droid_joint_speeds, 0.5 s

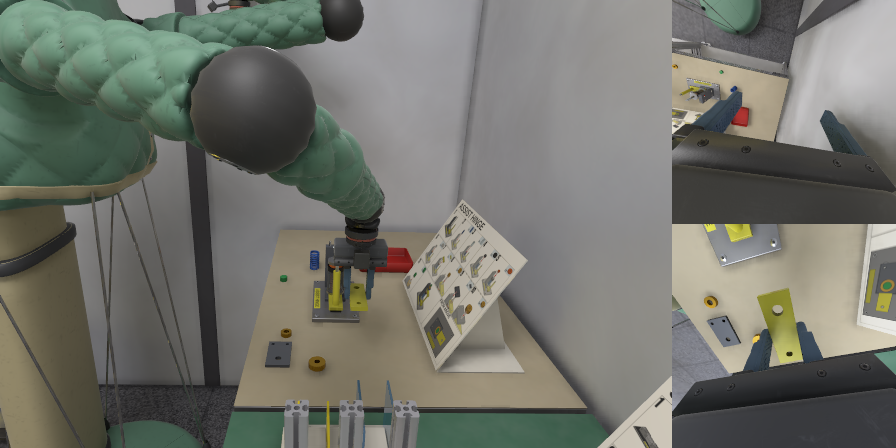R joints 83 39 -113 110 -106 66 -15, 666 -130 141, -1 0 -100, 100 1 -1, 35. L joints 99 -7 63 137 64 102 46, 301 575 642, 0 0 -100, 0 100 0, 110. Torso joints 864. Base. Camera 586 -992 602, 3 94 -33, 100 -2 3

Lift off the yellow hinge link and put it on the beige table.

[-0.24, -0.11, -0.08, -0.26, -0.17, -0.20, -0.02, 1.00, 0.00, 0.00, 0.00, 0.00, 0.00, 0.00, -0.01, 0.00, 0.001, 0.000, 0.000, 0.000]
